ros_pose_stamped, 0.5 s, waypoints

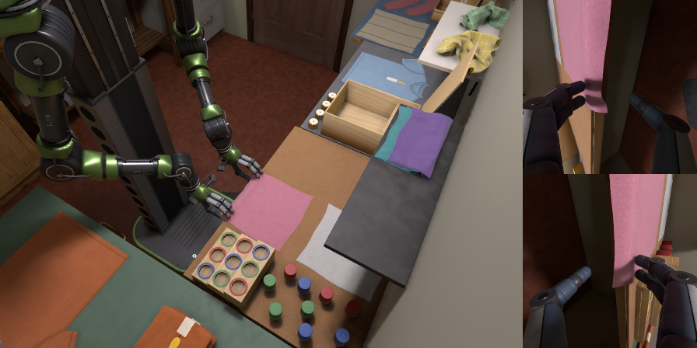R 360 -101 801, 83 0 -56, 56 0 83, 62, tips 0 -36 146, 12 43 146, -12 44 147. L 360 95 802, 83 0 -56, -56 0 -83, 61, tips 0 35 146, 12 -42 147, -12 -43 146. Base. Camera 807 -569 1909, -31 50 -81, 86 52 -1
right_pose: {position: {x: 0.3605, y: -0.1008, z: 0.8012}, orientation: {x: 0.624, y: 0.625, z: 0.331, w: 0.333}}
right_gripper: {position: 0.0619}
right_thumb: {thumb_x: 0.0000, thumb_y: -0.0359, thumb_z: 0.1456}
right_index: {index_x: 0.0115, index_y: 0.0427, index_z: 0.1464}
right_middle: {middle_x: -0.0115, middle_y: 0.0436, middle_z: 0.1467}
left_pose: {position: {x: 0.3603, y: 0.0950, z: 0.8020}, orientation: {x: -0.624, y: 0.623, z: -0.332, w: 0.334}}
left_gripper: {position: 0.0606}
left_thumb: {thumb_x: 0.0000, thumb_y: 0.0354, thumb_z: 0.1455}
left_index: {index_x: 0.0115, index_y: -0.0419, index_z: 0.1465}
left_middle: {middle_x: -0.0115, middle_y: -0.0427, middle_z: 0.1461}
base: {forward: 0.0000, left: 0.0000, turn_left: 0.000}

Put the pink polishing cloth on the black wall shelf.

right_pose: {position: {x: 0.3678, y: -0.1007, z: 0.8099}, orientation: {x: 0.624, y: 0.625, z: 0.331, w: 0.333}}
right_gripper: {position: 0.0543}
right_thumb: {thumb_x: 0.0000, thumb_y: -0.0253, thumb_z: 0.1456}
right_index: {index_x: 0.0115, index_y: 0.0435, index_z: 0.1463}
right_middle: {middle_x: -0.0115, middle_y: 0.0440, middle_z: 0.1467}
left_pose: {position: {x: 0.3677, y: 0.0950, z: 0.8107}, orientation: {x: -0.624, y: 0.623, z: -0.332, w: 0.334}}
left_gripper: {position: 0.0523}
left_thumb: {thumb_x: 0.0000, thumb_y: 0.0248, thumb_z: 0.1456}
left_index: {index_x: 0.0115, index_y: -0.0414, index_z: 0.1465}
left_middle: {middle_x: -0.0115, middle_y: -0.0426, middle_z: 0.1463}
base: {forward: 0.0001, left: 0.0000, turn_left: 0.000}
